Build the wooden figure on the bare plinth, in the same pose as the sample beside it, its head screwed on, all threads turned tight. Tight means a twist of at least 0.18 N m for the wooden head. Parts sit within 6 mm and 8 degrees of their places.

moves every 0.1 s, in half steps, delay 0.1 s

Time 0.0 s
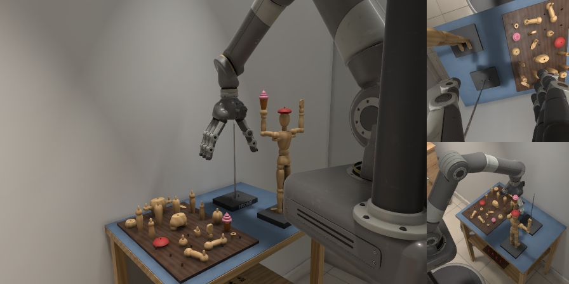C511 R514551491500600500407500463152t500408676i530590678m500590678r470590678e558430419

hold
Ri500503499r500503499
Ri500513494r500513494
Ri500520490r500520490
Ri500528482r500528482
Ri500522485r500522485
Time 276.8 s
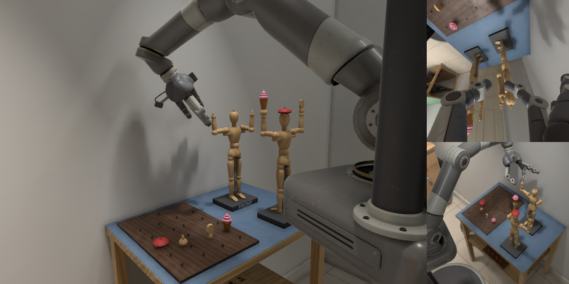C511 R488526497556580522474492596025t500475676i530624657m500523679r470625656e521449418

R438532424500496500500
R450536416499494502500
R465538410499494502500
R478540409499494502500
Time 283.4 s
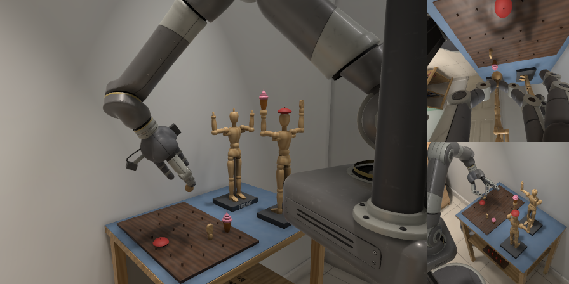C511 R481558446549582530457493590001t500485675i530594676m500510678r470596676e519442402

R527402538
R531404543
R535408549
R538414552
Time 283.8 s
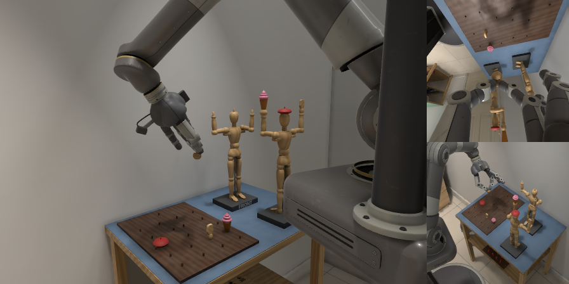C511 R487537455549582530458492590001t500485675i530594676m500510678r470596676e531432399

R542420558
R547428564
R551434570
R554442573
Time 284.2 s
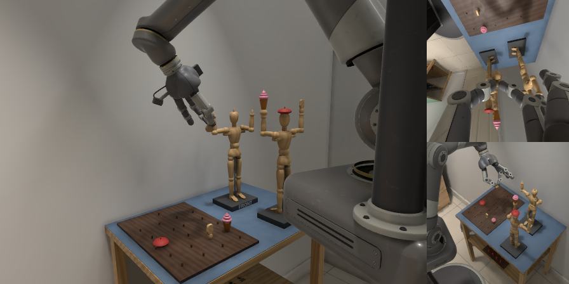C511 R497520468549582530458492590001t500485675i530594676m500510678r470596676e540427398

R557448576
R560456580
R562464580
R565474584
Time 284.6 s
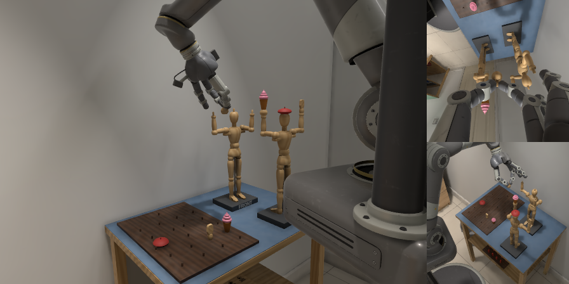C511 R510509485550582530458492591001t500485675i530594676m500510678r470596676e545425400

R565480584
R567490580502500501500
R563498572
R557504566
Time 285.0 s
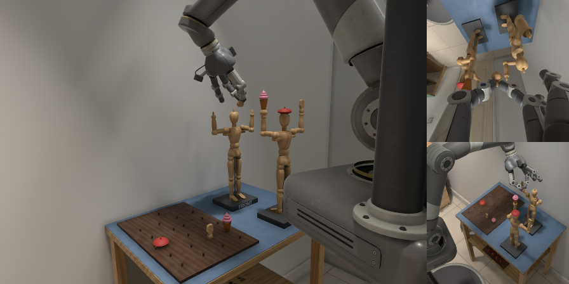C511 R526505505549582530459492591001t500485675i530594676m500510678r470596676e549427407

R548510556
R535512545
R524508532
R515504523
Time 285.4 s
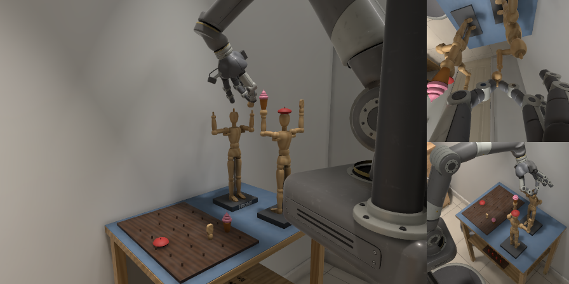C511 R534507514549582530459492591001t500485675i530594676m500510678r470596676e550428411

R508502514
R502500505
hold
hold
hold
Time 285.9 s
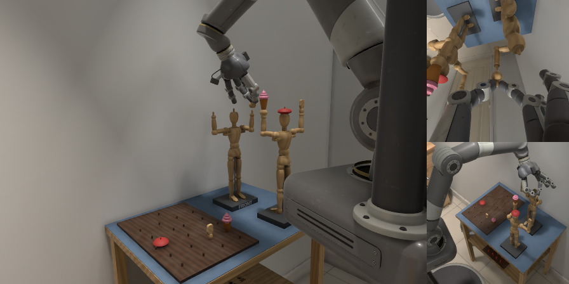C511 R535508517549581530458491591001t500485675i530594676m500510678r470596676e550429413

R500504500
R499506502499500502500
R499508502
R500508500
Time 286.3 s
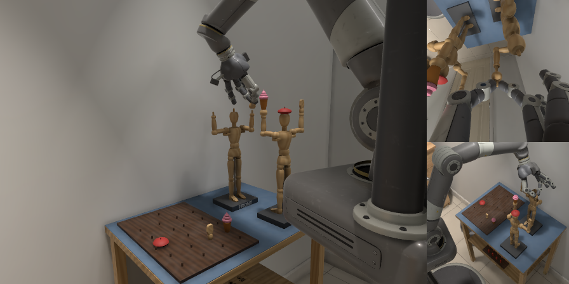C511 R535509517549582530458491591001t500485675i530594676m500510678r470596676e550429413

R498508499
R498508499
R500510500
R500512500
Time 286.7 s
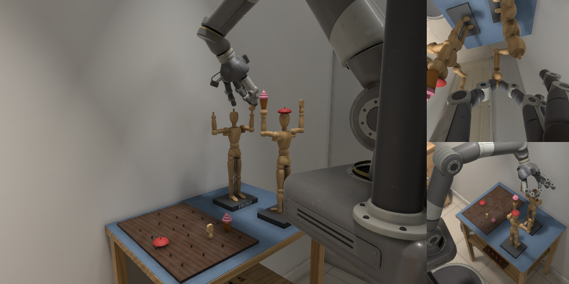C511 R535511517549582530458491591001t500485675i530594676m500510678r470596676e550429413

R500512500
R500510500
R500508500
hold
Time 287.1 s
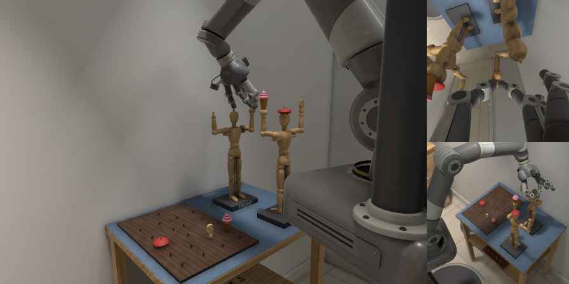C511 R535513517549582530459491591001t500485675i530594676m500510678r470596676e549430414

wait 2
Rt500505498m500493497
Rt500501500m500499500
Rt500498500m500501500
Rt500497500m500502500
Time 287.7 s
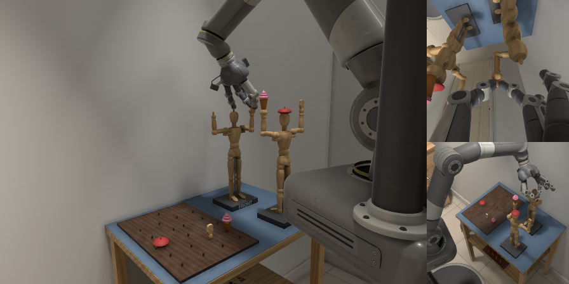C511 R535513517549582530458491591002t500485675i530594676m500511678r470596676e549430414

Rt500496500m500503500
Rt500492500i500509496m500510500r500508496
Ri500517491m500509500r500517490
Rt500496500i500517491r500521487
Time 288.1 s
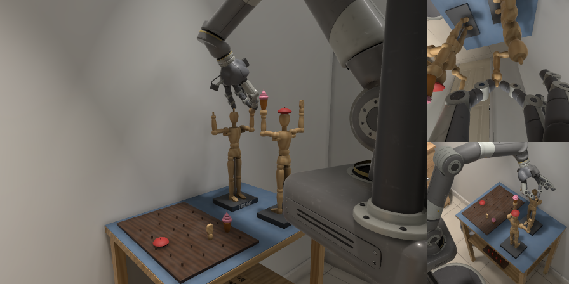C511 R535513517549582530458491591010t500481676i530595676m500515678r470597676e549430414

Ri500516490m500502500r500519487
Ri500515489r500513490
R496496494i500512490r500508493
R485492484i500508493
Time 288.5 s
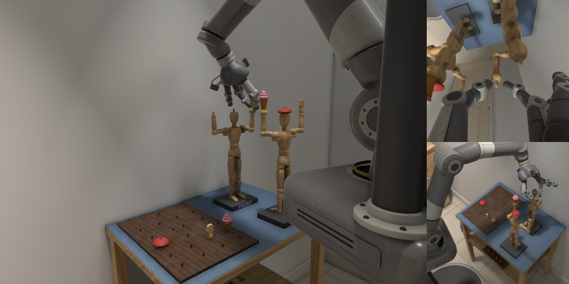C511 R535513517549582530458491591021t500477676i530616664m500521678r470620661e549430414

R472488466
R461486449500498500500i500502498r500502499
R451488435
R447498423498496499500
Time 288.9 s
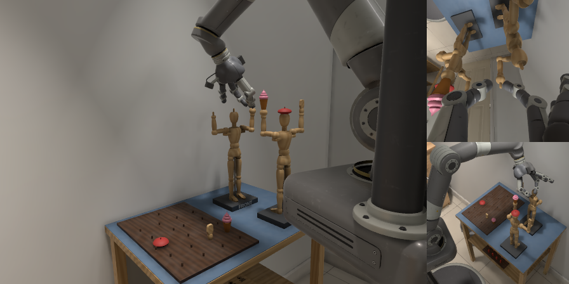C511 R528511508548582531457491590021t500477676i530624657m500521678r470625657e549427408

R445508418498494499500
R446518416500494500500
R446524416500494500500
R448532417498494499500
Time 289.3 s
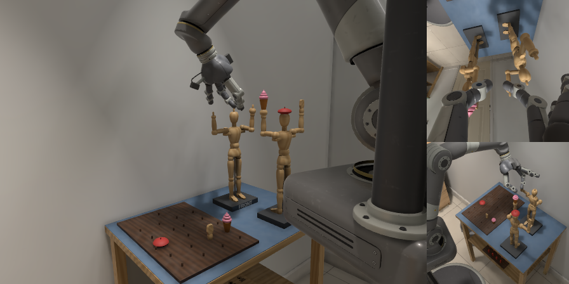C511 R517512493547582533454491588021t500477676i530624657m500521678r470625657e549425401

R451540420498494499500
R456548424498492499500
R459556427498492499500
R464564431498492499500
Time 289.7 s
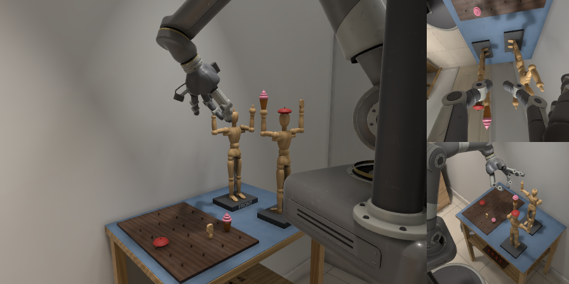C511 R506521475546582535449492586021t500477676i530624657m500521678r470625657e547424397

R468574435498492499500
R475580442500492500500
R479584447499490502500
R483588453499490502500e471518515
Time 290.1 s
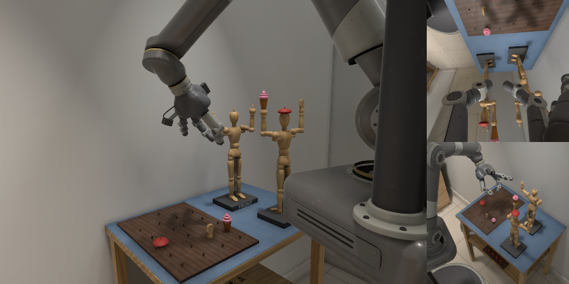C511 R499537461545581538444492582021t500477676i530624657m500521678r470625657e541426396

R487592459497492501500e465522519
R492594465497492501500
R493596466500492500500
R495596468500492500500
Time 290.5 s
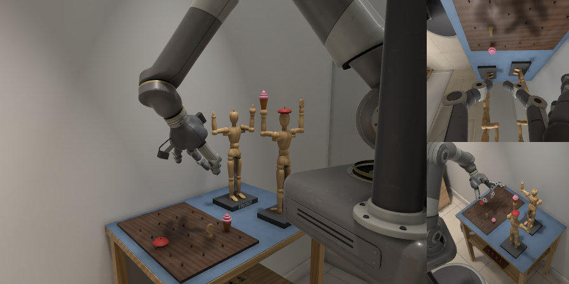C511 R496557451542581540439493579021t500477676i530624657m500521678r470625657e533431399

R496592475499494502500
R496586482499494502500
R499574487
R497564490499496502500
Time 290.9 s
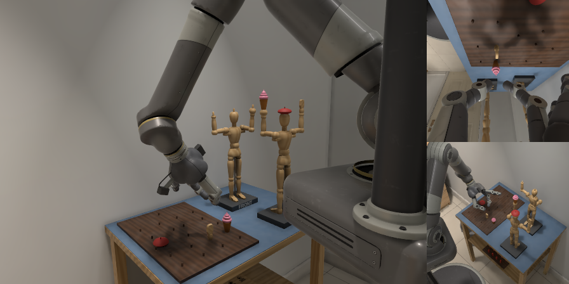C511 R495578446540581542435493576021t500477676i530624657m500521678r470625657e521440402

R497550497
R499536504499498502500
R497524508
R498512506
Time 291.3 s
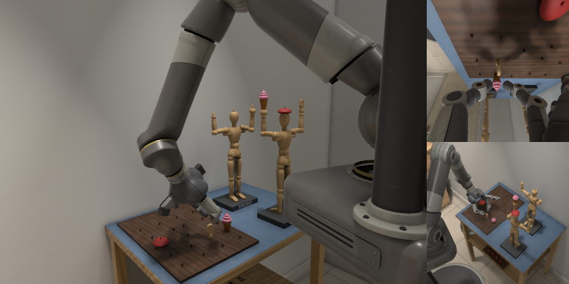C511 R494589445539581543434493574021t500477676i530624657m500521678r470625657e514447404

R499504502
hold
hold
R499506502
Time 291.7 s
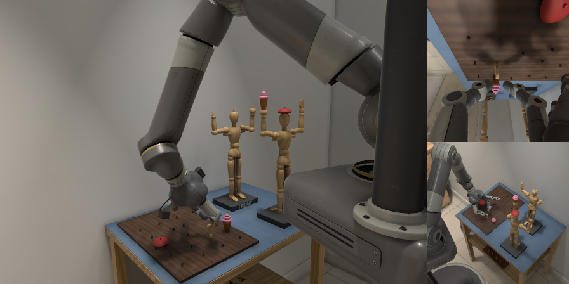C511 R494591446539582543433493574021t500477676i530624657m500521678r470625657e514448405

R499516502
R499524502
R499526502
R502524501
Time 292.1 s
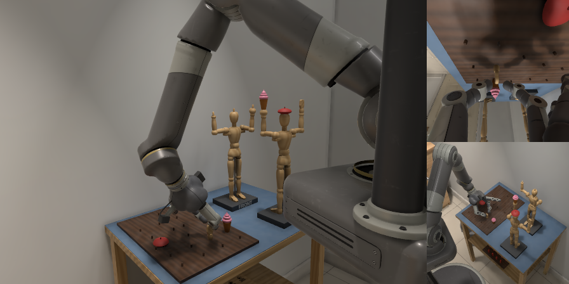C511 R494595446539582543433493574021t500477676i530624657m500521678r470625657e512450405

R500522500500498500500
R500518500
R500512500
hold
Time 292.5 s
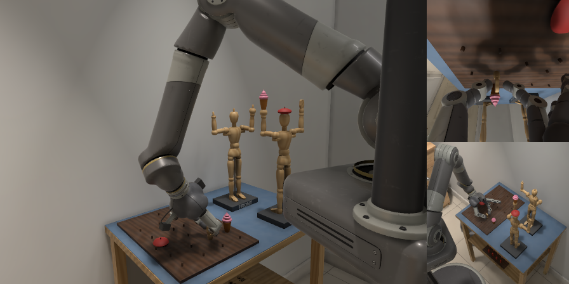C511 R494599446539581543433493574021t500477676i530624657m500521678r470625657e509454406

R500502500
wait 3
Rt500505500m500494500
hold
Rt500505500
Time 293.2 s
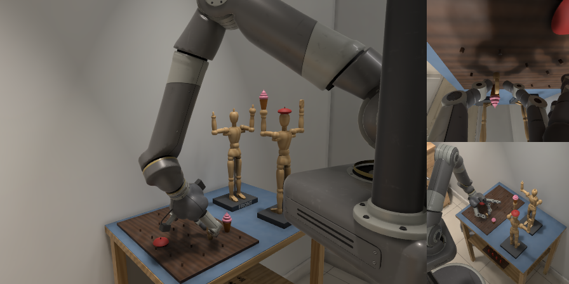C511 R494600446539582543433493574019t500477676i530624657m500520678r470625657e509454406

Rt500505500m500494500
Rt500505500m500494500
Rt500505500m500494500
Rt500501500m500498499
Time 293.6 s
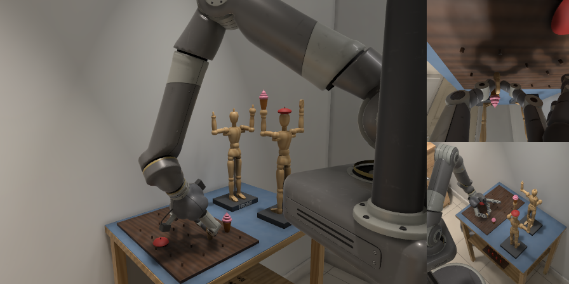C511 R494600446539582543433493574006t500483676i530624657m500513679r470625657e509454406

Rt500503499i500499502m500494497r500498501
Rt500507497i500495504m500488494r500494505
Rt500509496i500493506m500485493r500493506
Rt500509496i500492506r500492506
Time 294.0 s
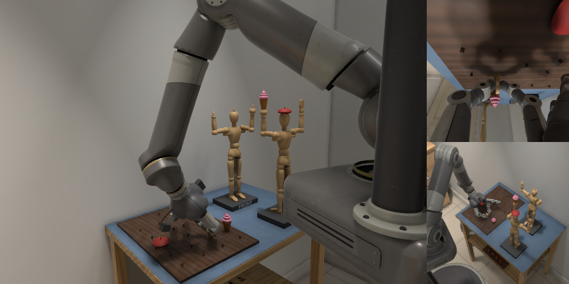C511 R494600446539582543433493574004t500484676i530623658m500511678r470622659e509454406

Rt500510496i500492506m500485494r500492506
Rt500509496i500492506r500492506
Ri500492505r500492505
Ri500492505r500492505
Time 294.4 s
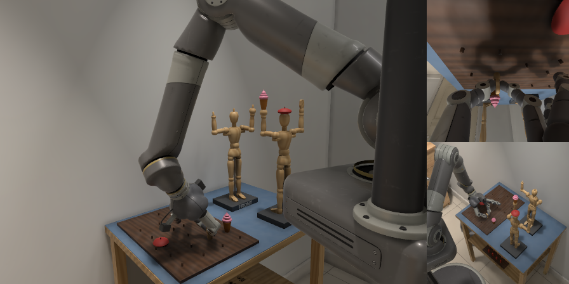C511 R494600446539582543433493574002t500485676i530614665m500511678r470613666e509454406

R500492500i500492505r500492505
R500476500i500492505r500492505
R499456504i500492505r500492505
R495436509i500491504r500493503
